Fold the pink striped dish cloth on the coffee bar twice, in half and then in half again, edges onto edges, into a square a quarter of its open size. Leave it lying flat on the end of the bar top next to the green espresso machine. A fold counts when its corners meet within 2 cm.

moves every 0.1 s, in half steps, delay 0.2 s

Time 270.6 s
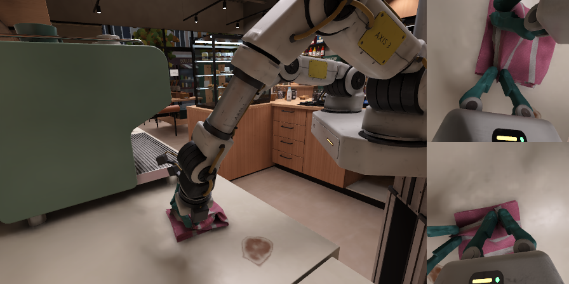C517 R471586384453586479460500591002e554498426 L484586366484591538592500540003e542477341

hold
hold
hold
R502498504
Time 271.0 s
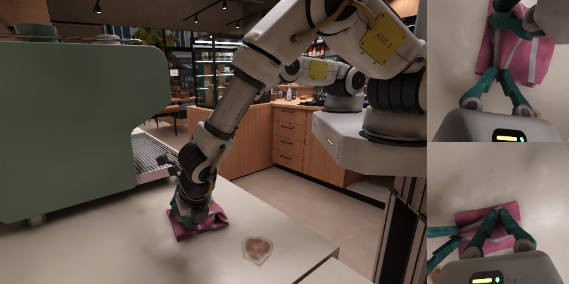C517 R471586384453586479460500591002e553498426 L484586366483591538592500540003e542477341

hold
R500498502
hold
hold
hold
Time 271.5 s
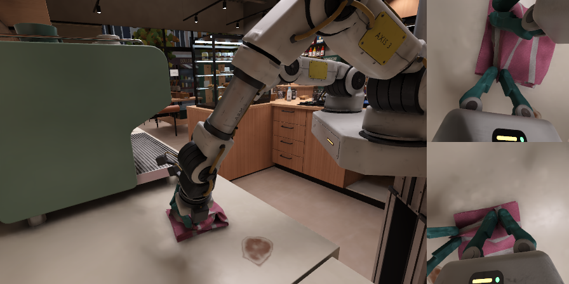C517 R470586384453586479460500591002e553498426 L484586366483591538592500540003e542477341

L504500500
R502504502 L502504500
R502508502 L502508500
R502512502 L502510500
R502510502 L502510500
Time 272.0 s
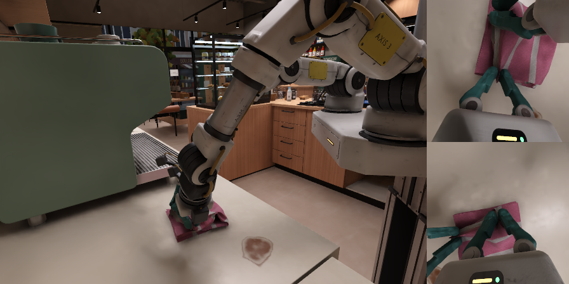C517 R470587384453586479460500591002e553499426 L484587366483591538592500540003e541477341

R502510504 L502510502
R502508504 L502508502
R502506502 L502506502
R502504502 L504504500
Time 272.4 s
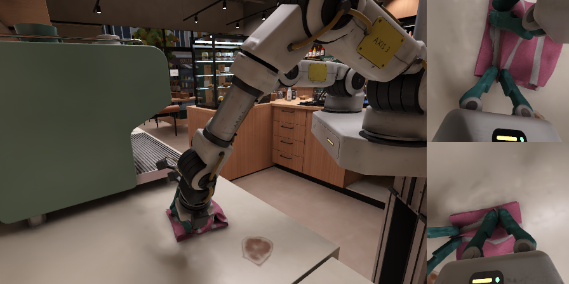C517 R470589384453586479460500591002e553501425 L484590366483591538592500540003e540479340

R502504502 L504504500
R502506502 L502504500
R502498502 L502498502
hold
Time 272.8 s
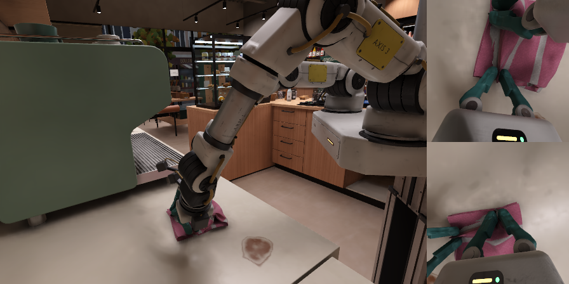C517 R470590383453586479460500591002e553502425 L484591366483591538592500540003e540481340

hold
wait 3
R502498504500500500510 L502498500500500500509
hold
R502500504500500500518 L502500500500500500517
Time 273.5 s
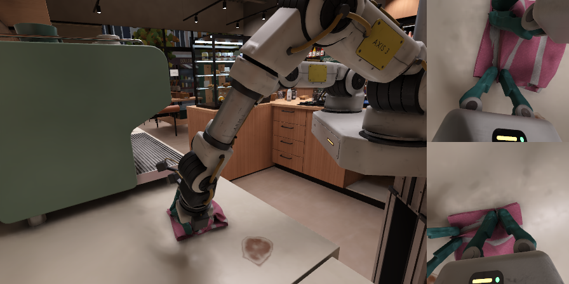C517 R470590383453586479460500591002e553502425 L484591366483591538592500540003e540480340

R502500504 L502500500
R502500504500500500516 L498500500498500500524
R501498508 L496498498
R499498510500500500507 L494498498500500500531
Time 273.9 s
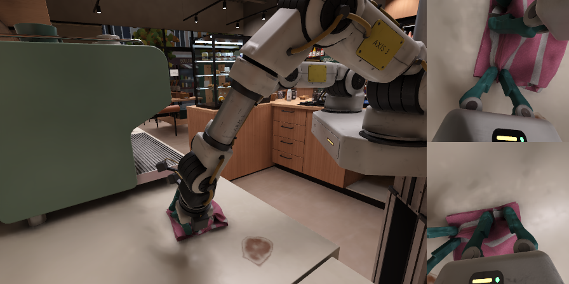C517 R470591384453586479460500591024e553503426 L484591366483591538592500540003e540481340

R497498512 L492498497
R499498512 L492498497
R499498512 L494498496
R499498510 L496498498
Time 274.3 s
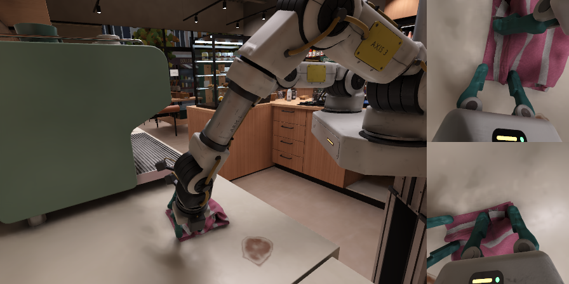C517 R469591386453586479460500591034e552503427 L482591365484591538592500540034e539481340

R501498508 L496498500
R500494506 L498496500
R502478504 L500480500
R502458502 L502458500
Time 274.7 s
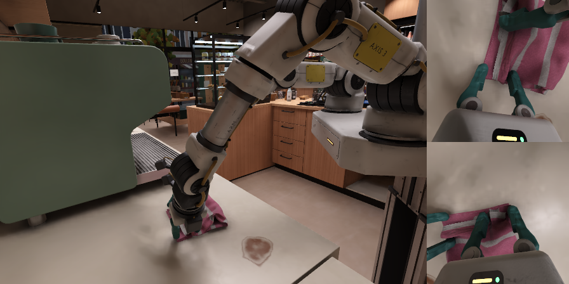C517 R469591387453586479460500591034e552503428 L481591365484591538592500540034e539482340

R502430502 L502428502
R504416502 L504416502
R504436502 L504438502
hold
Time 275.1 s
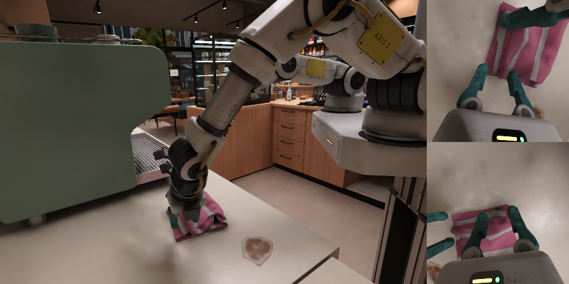C517 R468581387453586479460500591034e553497428 L480581364483591537592500540034e541477341

L500496502
hold
hold
R506506494 L517506507500500500538
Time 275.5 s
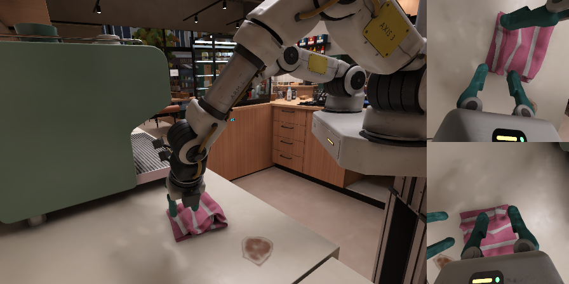C517 R469576387453586479460500591034e554491429 L481576365484591537592500540034e544472342

R509518485 L531514512
R512530477 L543522515
R512536473 L547526517
R510534475 L543528515
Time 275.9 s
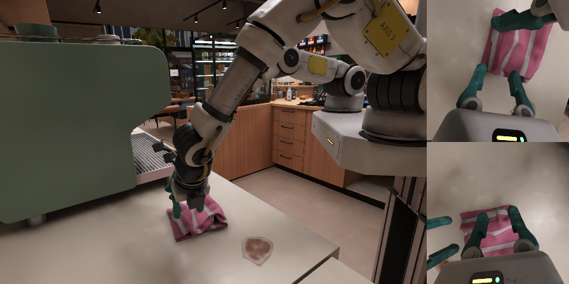C517 R469578385453586479460500591034e554493428 L484578366484591537592500540048e545472342

R507532483 L533528514
R504524494 L519526509
R502520500 L508524505
R500516504 L502524502
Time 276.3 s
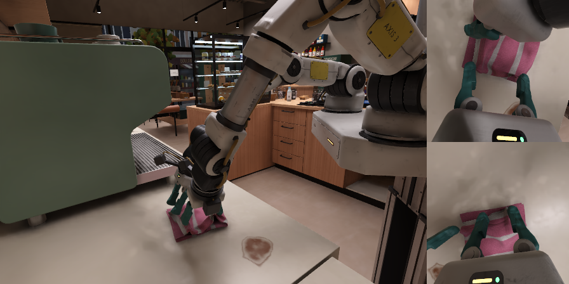C517 R470586381453586479460500591034e554499424 L491584368484591538592500540072e545472340

R500516506 L500522500
R500516506 L498522500
R500514506 L498520500
R500506506 L500512500
